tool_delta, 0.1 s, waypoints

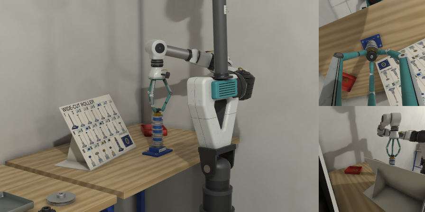R -12 391 2127, 0 100 0, -99 0 -11, 36, tips 0 -24 200, 21 12 199, -22 12 200. Base. Camera 606, 0 17 98, 100 0 0

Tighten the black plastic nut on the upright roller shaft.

R500500500500500501480t500504500i496498500m505497499 B500500500
